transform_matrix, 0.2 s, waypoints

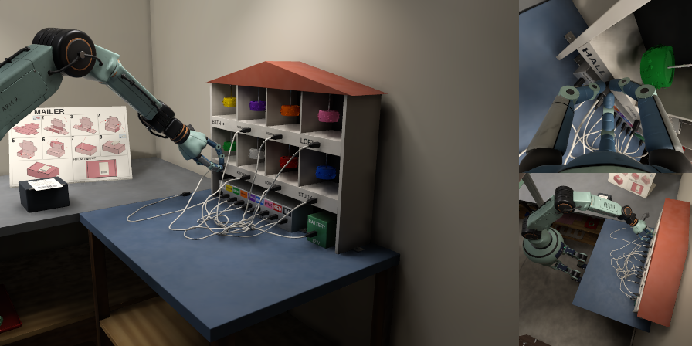R 714 231 127, 75 -5 -66, 27 -88 38, 10, tips 0 -9 146, 12 8 146, -11 13 146. Base. Camera -17 -975 454, 58 78 -24, 80 -59 1
matrix: 0.604 0.272 0.750 0.714 0.463 -0.885 -0.052 0.231 0.649 0.379 -0.660 0.127; gripper: 0.010; thumb: 0.000 -0.009 0.146; index: 0.012 0.008 0.146; middle: -0.011 0.013 0.146
base: 0.000 0.000 0.000

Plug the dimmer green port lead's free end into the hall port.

matrix: 0.602 0.272 0.751 0.715 0.463 -0.885 -0.051 0.230 0.650 0.379 -0.658 0.126; gripper: 0.017; thumb: 0.000 -0.013 0.146; index: 0.017 0.011 0.146; middle: -0.014 0.015 0.146
